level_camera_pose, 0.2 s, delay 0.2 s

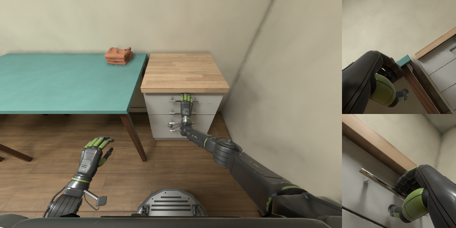R 81 511 599, 0 15 99, 0 -99 15, 37, tips 15 21 124, 21 73 126, 4 73 125, -13 73 122, -28 76 109. L -269 472 237, 15 54 83, -10 84 -53, 29, tips 15 -25 124, 21 -69 125, 4 -68 125, -12 -69 122, -27 -71 109. Base. Head 0 48. Camera 1210, 0 74 67, 100 0 0
R520628400500515599500401515037t500500500i500500500m500500500r500500500l500500500 L433618309515554583490584447029t500500500i500500500m500500500r500500500l500500500 B500500500 E500500

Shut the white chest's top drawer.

R520628399500515599500401515038i500501500m500499500 Lr500501500
